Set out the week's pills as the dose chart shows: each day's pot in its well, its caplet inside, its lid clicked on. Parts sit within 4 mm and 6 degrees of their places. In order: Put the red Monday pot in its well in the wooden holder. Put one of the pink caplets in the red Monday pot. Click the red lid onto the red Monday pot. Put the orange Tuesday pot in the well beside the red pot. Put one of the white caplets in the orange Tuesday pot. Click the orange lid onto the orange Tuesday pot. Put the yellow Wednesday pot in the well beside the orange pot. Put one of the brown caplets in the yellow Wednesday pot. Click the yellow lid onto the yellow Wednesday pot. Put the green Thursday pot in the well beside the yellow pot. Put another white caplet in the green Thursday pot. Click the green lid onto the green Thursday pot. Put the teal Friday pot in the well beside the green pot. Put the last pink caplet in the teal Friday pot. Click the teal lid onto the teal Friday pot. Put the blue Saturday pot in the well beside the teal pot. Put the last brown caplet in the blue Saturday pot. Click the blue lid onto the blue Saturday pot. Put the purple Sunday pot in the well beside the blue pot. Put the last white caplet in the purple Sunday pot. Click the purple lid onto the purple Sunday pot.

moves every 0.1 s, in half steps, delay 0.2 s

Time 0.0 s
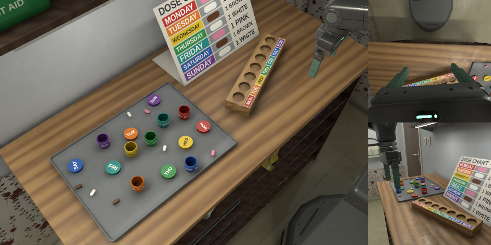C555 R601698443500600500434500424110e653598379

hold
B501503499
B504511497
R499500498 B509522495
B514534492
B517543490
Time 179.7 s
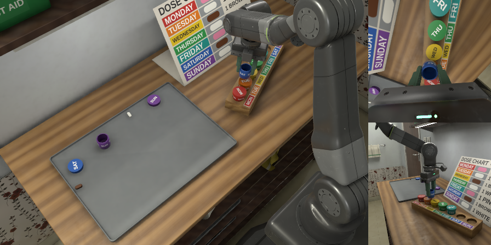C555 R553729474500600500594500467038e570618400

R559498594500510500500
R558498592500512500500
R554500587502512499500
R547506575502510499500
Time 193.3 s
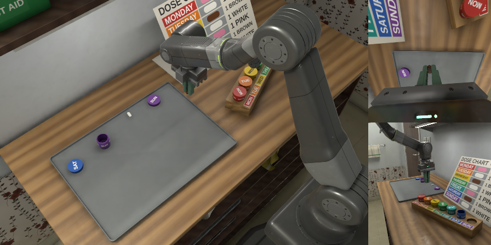C555 R504729448500600500574500433009e549618385

R587500574500492500500
R586500572502492499500
R586498572502492499500
R586498572502492499500
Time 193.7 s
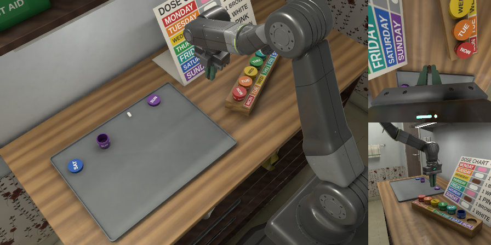C555 R523729464500600500578500437009e556619394

R586498572500492500500
R584498571500490500500
R586500572502490499500
R586500572502492499500
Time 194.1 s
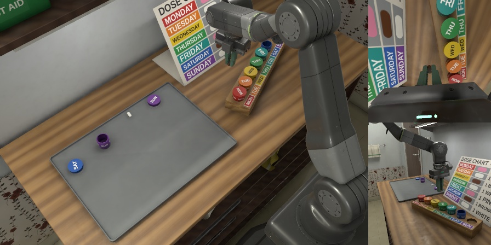C555 R541729480499600500582500443009e563623403

R583498572500492500500
R583498572500492500500
R583500569502492499500
R577504564502492499500
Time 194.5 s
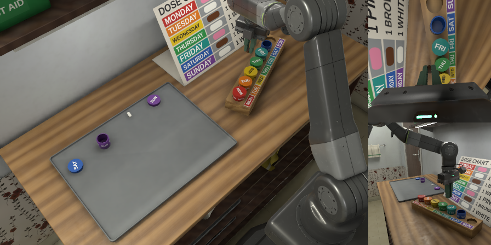C555 R559729496499600499585500448009e571629414

R566508555502494499500
R551516541502496499500
R534520527500496500500
R516524513
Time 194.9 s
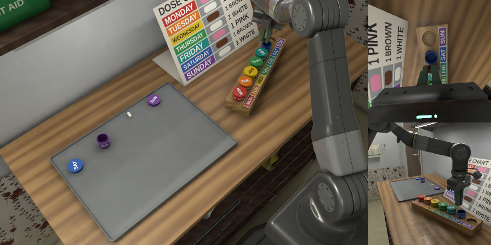C555 R573731508500600500588500452009e577636423

R505522503
R502514499503500500500
R500504497
hold
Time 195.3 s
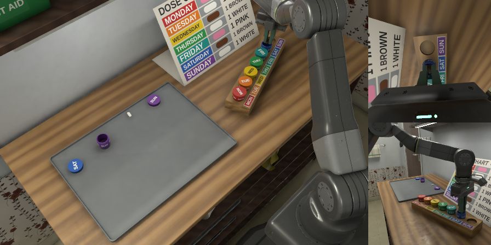C555 R576736511500600500588500453009e578640426

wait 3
R499498496
R496498495
hold
hold
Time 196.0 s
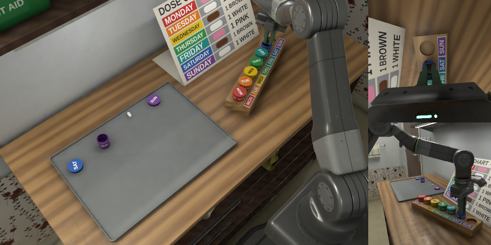C555 R576736510500600500588500453009e578639425

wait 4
R500498497500500500510
R500498497500500500508
hold
hold
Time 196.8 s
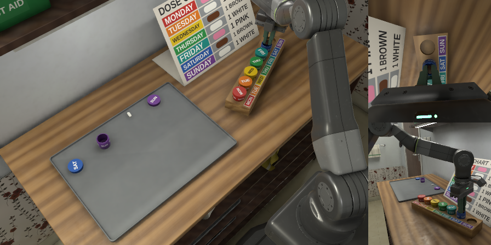C555 R575736510500600500588500453017e578639425

hold
hold
hold
hold
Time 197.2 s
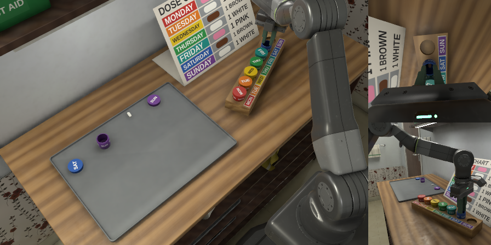C555 R575736510500600500588500453017e578639425

R495482494
R484468487
R464464470
R444470455498500501500
R427480443497498500500
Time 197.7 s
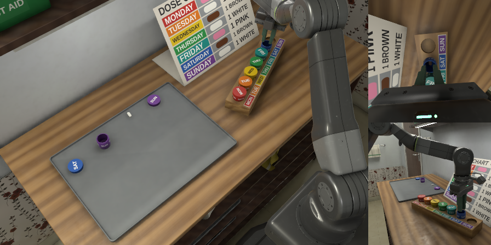C555 R573732509500600500588500453017e576636422

R416490436497498500540
R411496433498498501540
R411498430498498501540
R411498430498498501540
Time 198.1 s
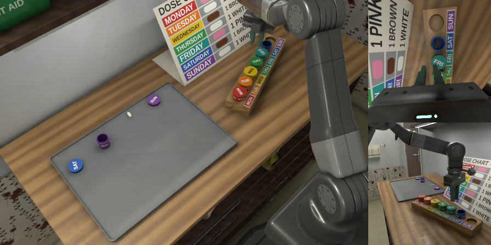C555 R554729495499600499589500454017e569629413

R410498431498498501540
R410496431498498501526
R411498430
R412498432497498502500
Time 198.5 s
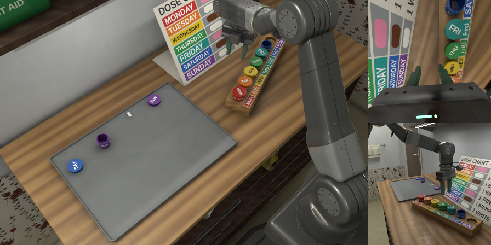C555 R538729482499600498589500455058e561625405

R411498433
R410500431
R411498430498498501500
R412498432
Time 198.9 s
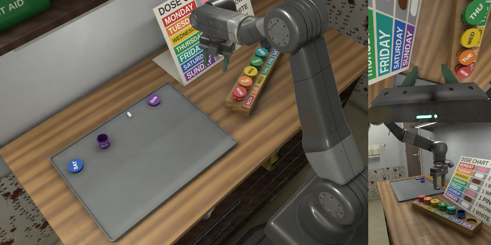C555 R518729468498600497590500456060e553623397

R411498433497498502500
R411498433
R411498433498498501500
R412498432498498501500
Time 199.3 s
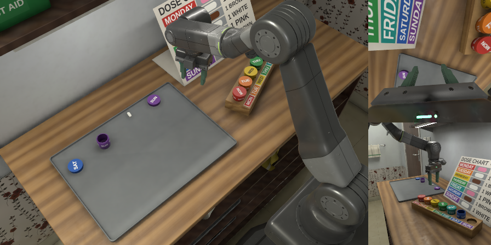C555 R496729452498600495591500458060e545623389

R412500432498498501500
R411500433497498502500
R412500432
R414498433498498501500
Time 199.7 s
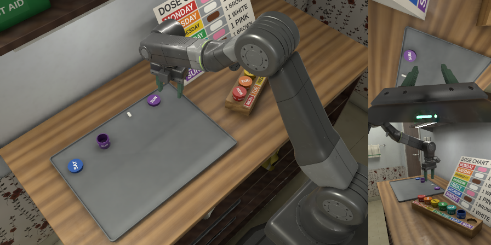C555 R477729437497600494591500459060e536626383

R414498433498498501500
R411498433497498502500
R411498433
R412498434498498501500
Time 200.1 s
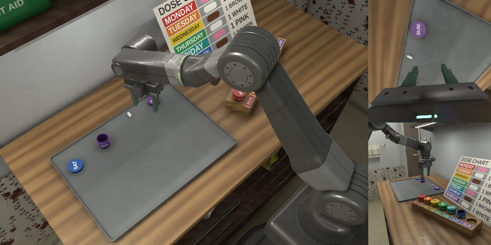C555 R458729423497600492592500460060e526630376

R414498433498498501500
R414498433497498502500
R414498433
R415500435498498501500
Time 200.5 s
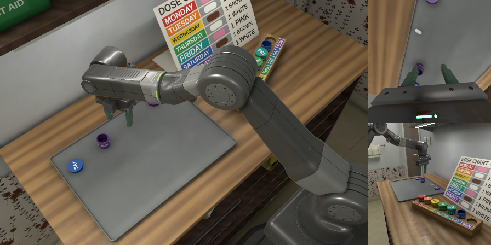C555 R441729410497600492592500461060e516638370

R416502436498498501500
R419506439497498502500
R427512443
R440522453
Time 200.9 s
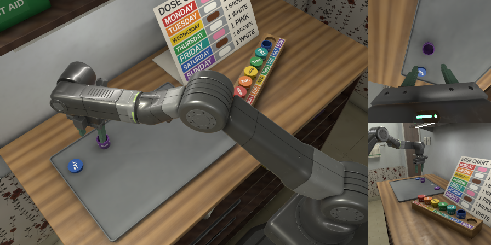C555 R422730396497599490593500463060e505651364

R454528465
R473530478
R490524490498498501500
R500512497
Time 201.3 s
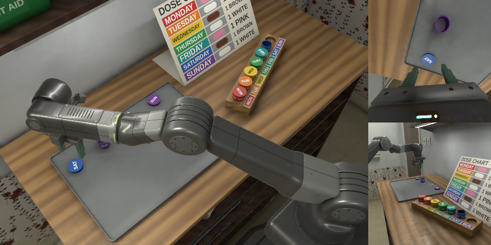C555 R409736387496599489593499463060e498664360

hold
hold
hold
hold
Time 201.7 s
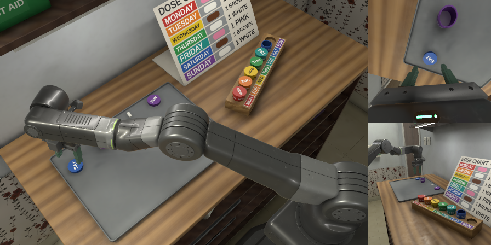C555 R409738386496599489593500464060e497665360

hold
R504498502
hold
R504498502
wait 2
R506518501513500497500
R510538503522500493500
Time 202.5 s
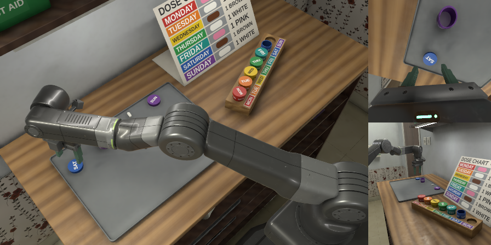C555 R409738387496599489593500464060e498665361

R509550498518500494500
R506550501
R504540502
R503528500
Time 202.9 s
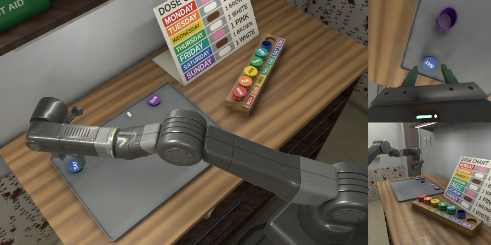C555 R410746387500600500593500464060e496668358

R502514499
hold
hold
R503496500500500500460
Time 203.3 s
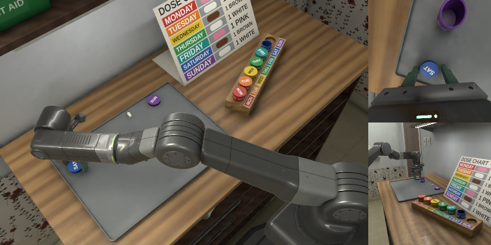C555 R410752387500600500593500464060e495670358

R503496500500500500460
R503498500500500500460
R503498500500500500460
R503498500500500500490
R503496500500500500490
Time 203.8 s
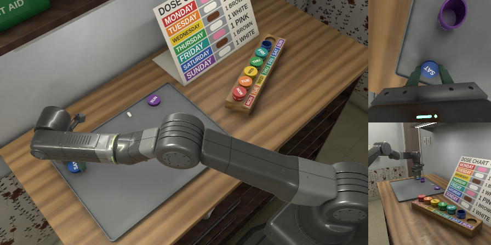C555 R410752387500600500593500464046e495670358

R503496500500500500490
hold
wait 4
R503474498
R504446499
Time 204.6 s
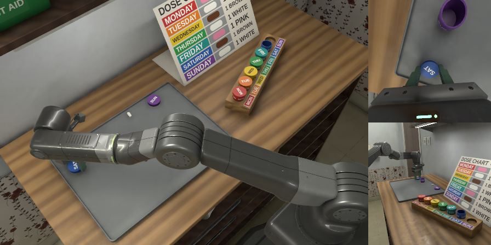C555 R410752387500600500593500464046e495670358

R507426502
R512424508
R526430517
R544444529500502500500
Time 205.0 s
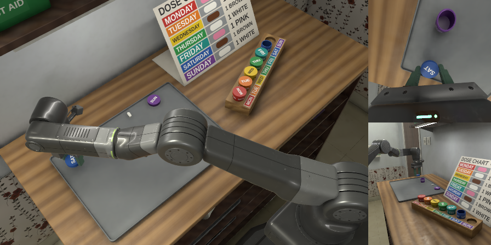C555 R411738388500600500593500464046e497664358

R564460546
R582474558500502500500
R592486565
R593494566
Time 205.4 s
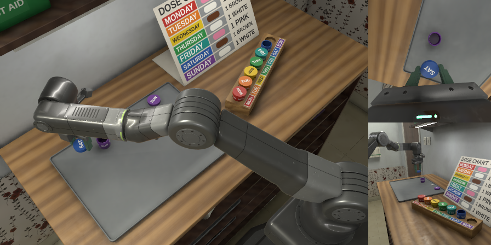C555 R423730397500600500593500462046e507648362

R595496568500502500500
R595496568
R596498569502502499500
R596498569502502499500
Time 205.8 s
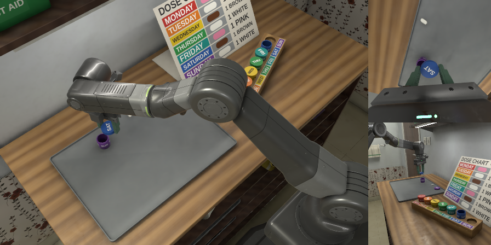C555 R445729413499600500592501461046e518635369

R595498568
R595498568500502500500
R595498568
R595498568
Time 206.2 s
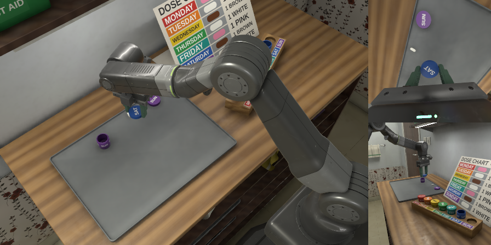C555 R463729426499600500592501460046e529628376

R595498568502502499500
R595498568
R595498568500502500500
R595498568500502500500
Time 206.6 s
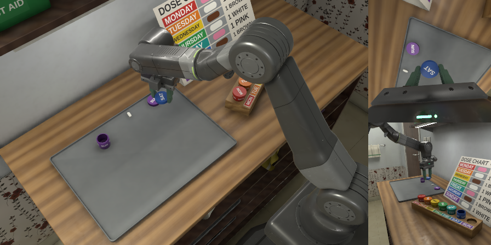C555 R483729441500600500591500459046e538624383

R595498568
R595498568502502499500
R595498568
R592498568500502500500
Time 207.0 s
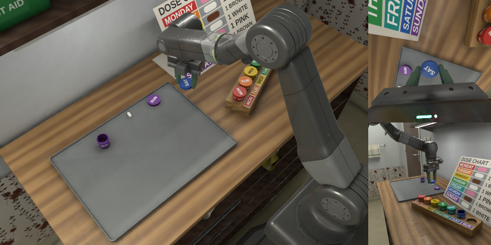C555 R503729456499600500591501458046e547622390

R592498568500502500500
R593500566
R593498566502502499500
R593498566
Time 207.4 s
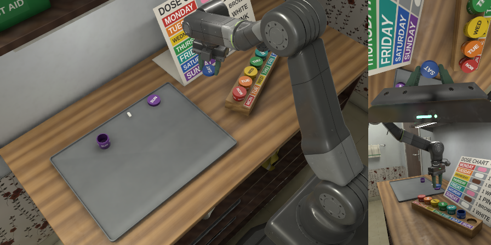C555 R523729471499600500590501457046e556623398

R593498566500502500500
R593500566500504500500
R593500566
R593498566
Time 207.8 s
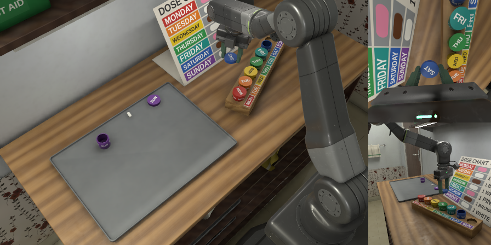C555 R545729487499600500589501455046e564625407

R592498568502502499500
R589498564
R582502558
R571504551
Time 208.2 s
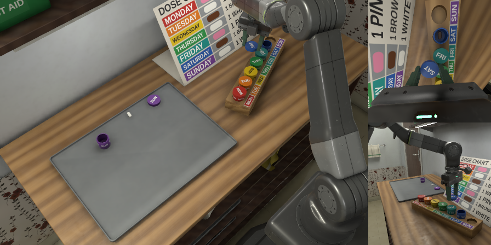C555 R565729502499600500589500454046e572631417

R553510537500502500500
R536516525
R519520511
R507520502502500499500
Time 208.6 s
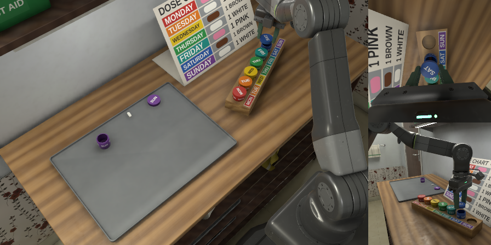C555 R574732509499600500588501453046e578637424

R500512497
hold
hold
hold
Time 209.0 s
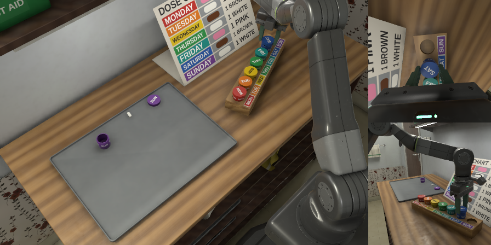C555 R575735510500600500588500453046e578639425

hold
hold
R498498494
R496498495
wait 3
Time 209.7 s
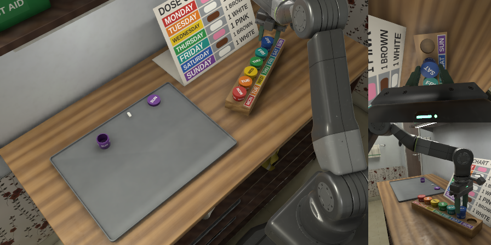C555 R575735510500600500588500453046e577638425

R500504497
R500512497
R500518497
R500518497
R500516497
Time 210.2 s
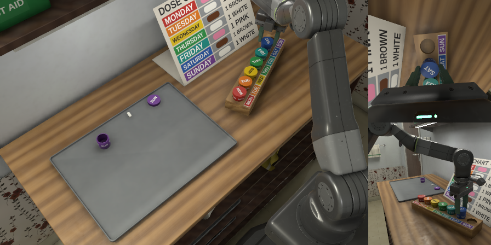C555 R575737510500600500588500453046e577639425

R499516496
hold
hold
R500508497
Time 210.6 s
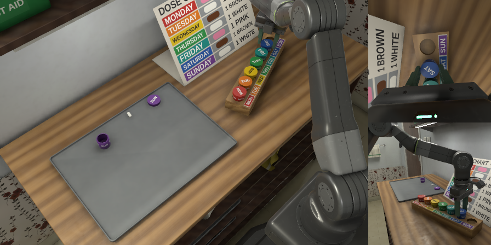C555 R575738510500600501588501453046e577640426

R500500497
R499496496
R499492496
R499490496
hold
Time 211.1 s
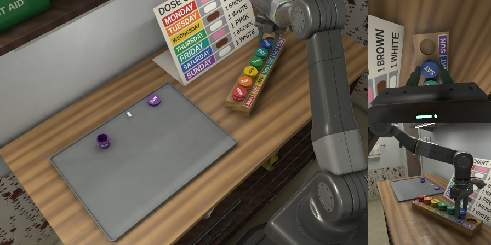C555 R575738510500600500588500453046e577640425

hold
hold
R499502498
R499506498500500500512
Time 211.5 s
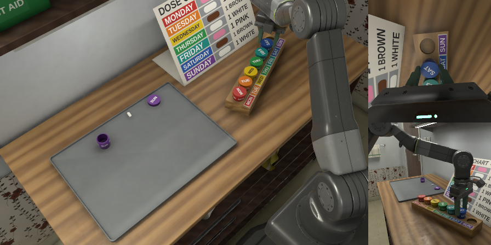C555 R575737509500600500588500453046e577639425

hold
R500500497
hold
hold
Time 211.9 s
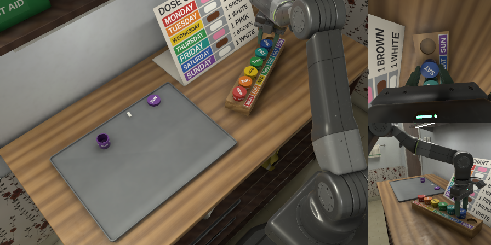C555 R575738510500600500588500453058e577640426

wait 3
R499480496
R495464494
R480458485500498500500
R462466471500496500500
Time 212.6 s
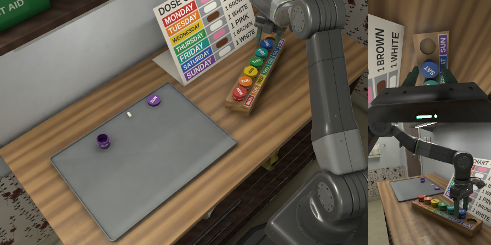C555 R574735509500600500588500453058e577638424

R440474456500494500500
R424482443500492500500
R413490436500490500500
R409494434500490500495
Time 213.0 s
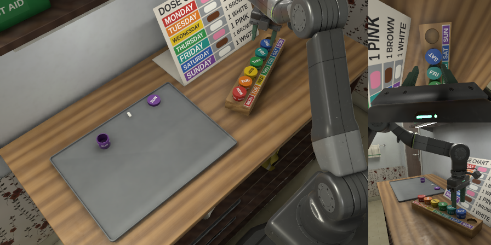C555 R565730503500600500590500456058e572632417

R408498435500490500500
R408498435500490500500
R409498434500490500500
R409498434500490500500
